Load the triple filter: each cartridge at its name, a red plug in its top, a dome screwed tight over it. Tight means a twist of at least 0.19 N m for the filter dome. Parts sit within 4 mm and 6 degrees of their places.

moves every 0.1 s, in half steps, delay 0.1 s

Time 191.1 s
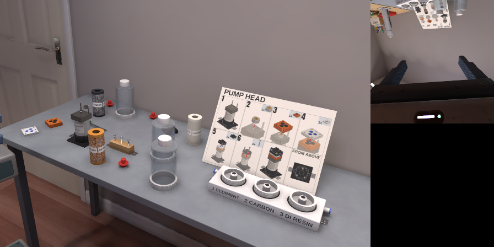C526 R401592421589507546454504589110e337518446

hold
R509494504
R525486506497500499500
R546474509492498498500
R564462512486498497495
R579454517481496495500
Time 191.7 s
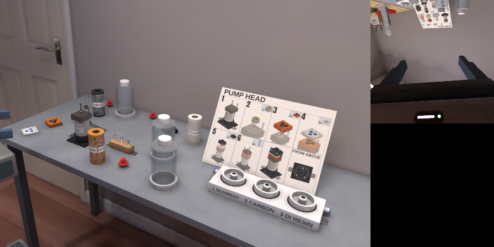C526 R410587423588509546453510588105e339516451

R586450522477496493492
R590448527474494492500
R589448530474494492495
R589450534471494492500
R588454540471494492500
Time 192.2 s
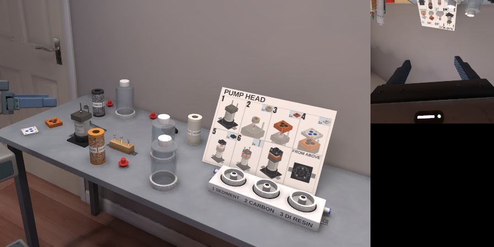C526 R434573431586514549449533580092e342514461

R584458549469492491500
R579460559468490489500
R574466570468490489500
R565474580468490489500
R556482587467488488500
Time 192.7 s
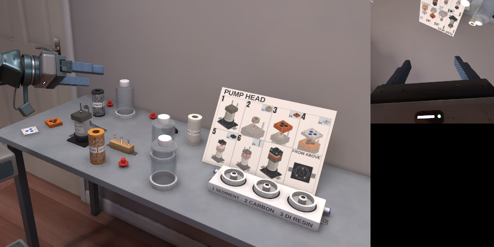C526 R455563448583522551447559561092e344513467

R548490593467488488500
R537496595467488488500
R529500597467488488500
R522504597468486489500
R519508596468484489500
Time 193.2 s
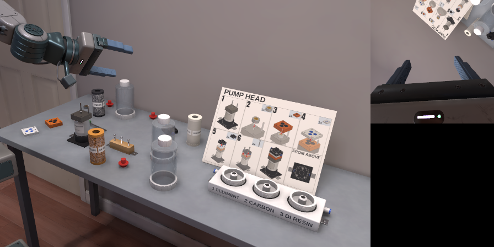C526 R466562474579530553449579533092e343512473

R516510594467484488500
R511510594468484487500
R507514595469484488500
R503516592469484488500
R502518591469484488500
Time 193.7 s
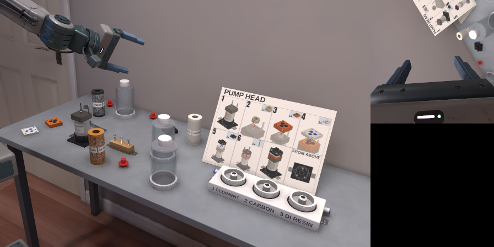C526 R469565499575537554456590500092e343512477

R500518592469482488500
R497520591469482488500
R496520589471482487500e513502499
R493522589471480487500
R491524585471480487500
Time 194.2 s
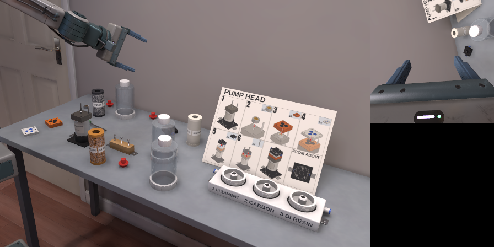C526 R469571524571545555469589467092e347513478

R487526590471478487500
R485526589471478487500
R485528587473480486500
R482528586474478488500
R478532586474478488500
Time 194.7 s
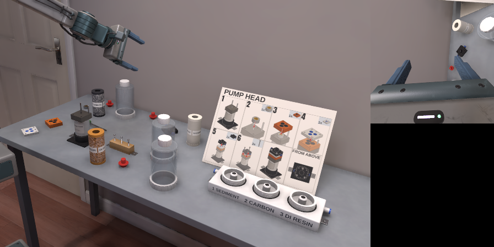C526 R465578548565552555488579440092e354514480

R475534586473478486500
R473536582473478486500
R469538583474476488500
R463540581474476488500
R459542579474476488500
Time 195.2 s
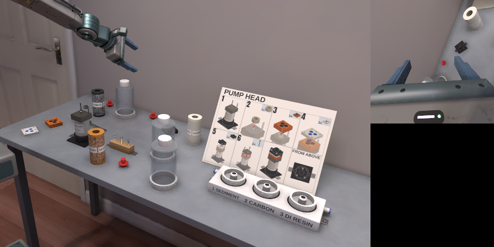C526 R458588570560558555511561422092e359516492

R452546579474476488500
R447550575475474487500
R439554568475474487500
R435558561475474487500
R428560558477474489500
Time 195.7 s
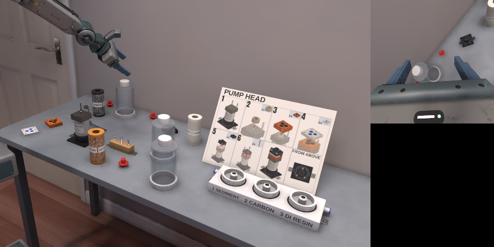C526 R444602590555565553537539415092e357519508

R424564552477474489500
R420562542478476488500
R416564535479476489500
R438548524486482492500
R473522510493492497500
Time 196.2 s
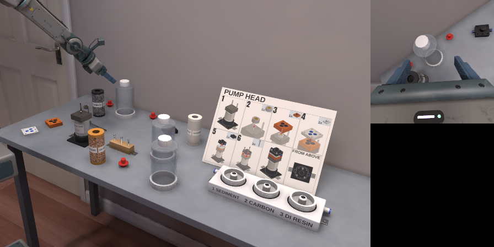C526 R424618602550570552557518420092e349522521

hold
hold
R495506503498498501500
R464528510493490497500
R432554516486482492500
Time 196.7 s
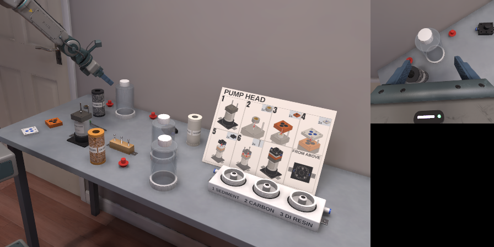C526 R421621603548571552560516422092e348522523

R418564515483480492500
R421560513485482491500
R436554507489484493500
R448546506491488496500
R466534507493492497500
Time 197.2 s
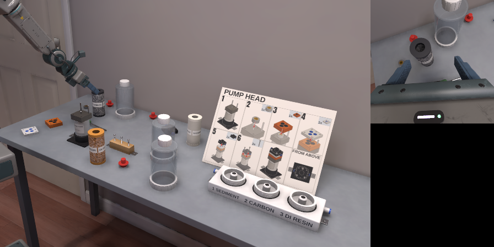C526 R401637606545574550573502431092e338527533

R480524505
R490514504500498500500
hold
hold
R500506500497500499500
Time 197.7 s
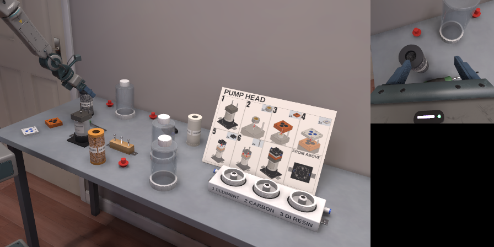C526 R399640607545574551574501433092e338528535

hold
hold
R486496490
R468490482
R447486483
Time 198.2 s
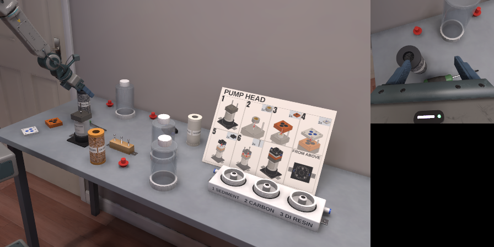C526 R395638606544574550574501433092e334527533

R439494493
R447508509
R464522522
R487526525
R500522519
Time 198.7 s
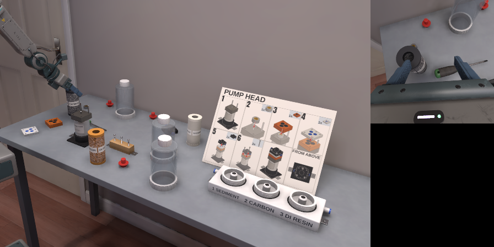C526 R384640608545574551574501433091e324528535

R505522511
R503522505
hold
hold
R484512493
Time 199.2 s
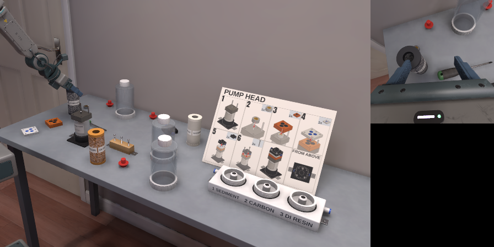C526 R384640610544573552574503433091e326528536

R464504487
R442500486491500496500
R435500493492500495500
R442510510493500497500
R461522524496500498500
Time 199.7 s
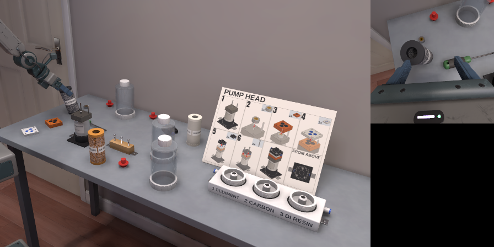C526 R369641609545575549575499433092e308530534

R485526526
R500520519
R504510510498500501500
hold
hold
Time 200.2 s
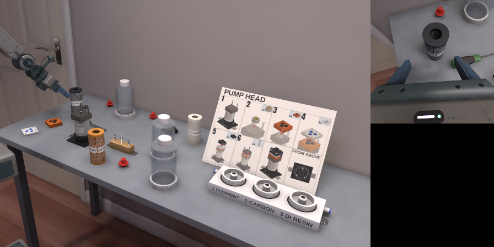C526 R368645613545576548574498433092e305535539

hold
R519510512
R536520525
R550530535
R550534540
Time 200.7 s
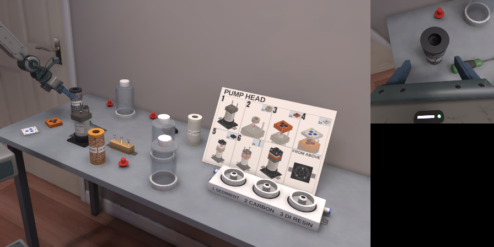C526 R374649618545576547574497433092e312538545

R545534538
R536530532
R525522525
R518516517
R509512511
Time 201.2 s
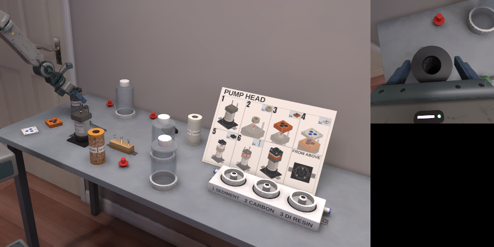C526 R383656626545576547574497433092e321545553

R506506506
hold
hold
R499500498500500500460
R499500498500500500460
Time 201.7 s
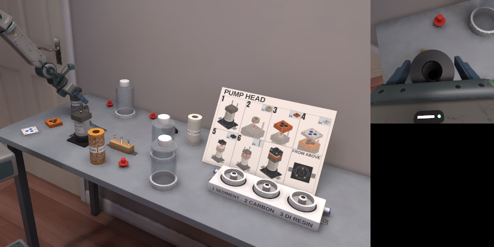C526 R384657626545575548574497433075e322546554

R500500500500500500475
hold
hold
hold
R503480498500500500490
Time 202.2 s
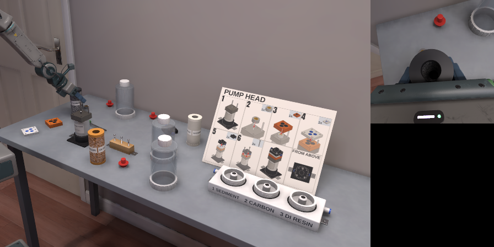C526 R384657626545576548574498433058e322545554

R505456497
R512430493
R522414486
R537408480
R545408474
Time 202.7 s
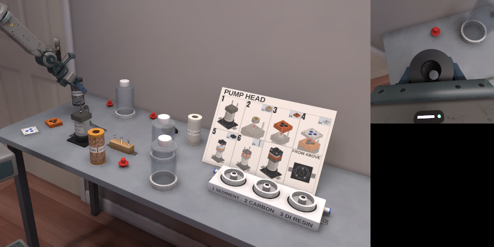C526 R389638623545576548575498433058e321535544

R550412471
R551414469
R548418468
R545424470
R539436476
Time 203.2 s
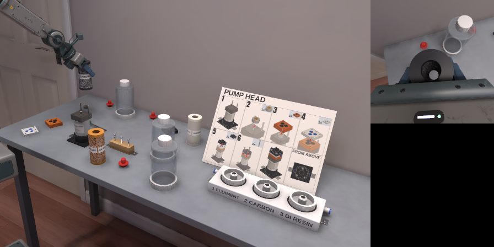C526 R402616615545576548575498433058e327525530

R531446481
R520460487
R514472492
R507486496
hold
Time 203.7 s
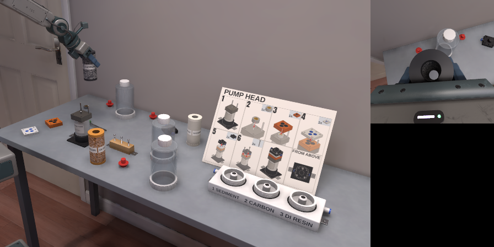C526 R407606611545575548574498433058e329522525

hold
R500500500
hold
B497500500
B490500500
B479500500
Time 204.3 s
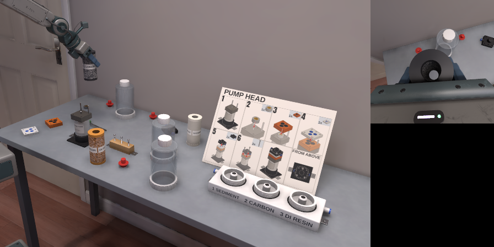C526 R406606610545576548574498433058e327522524

B468500500
B457500500
B449500500
B442500500
B437500501
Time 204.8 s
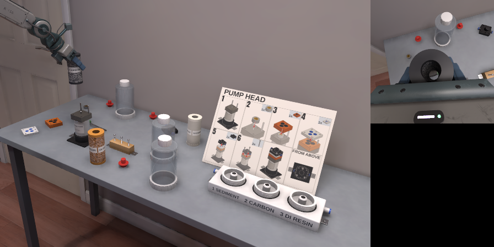C526 R391606592545575548574498433058e312522506

B434500501
B433500501
B434500500
B437500500
B442500500
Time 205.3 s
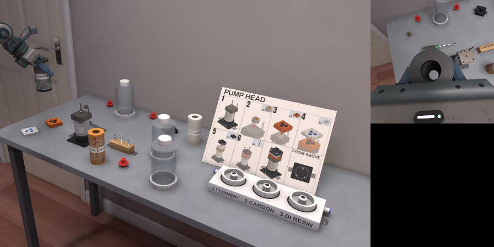C526 R367606565545575548575498433058e288522479

B448500500
B456500500
B466500500
B477500500
B488500500
